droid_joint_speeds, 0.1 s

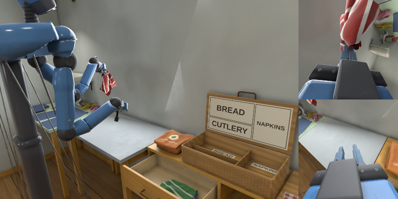R joints 2 -15 125 43 -64 -46, 480 -94 1091, 66 59 -46, 67 -75 0, 29. L joints 11 32 109 -21 -85 -154, 678 414 1295, 69 50 -52, -65 74 -16, 7. Torso joints 815. Base. Camera -356 -1269 1547, 66 71 -27, 72 -69 -7

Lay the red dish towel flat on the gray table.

[-0.02, 0.00, -0.18, 0.29, 0.12, -0.34, 0.69, -0.23, -0.06, 0.39, -0.08, -0.27, 0.03, 0.93, 0.000, 0.000, 0.000, 0.00]
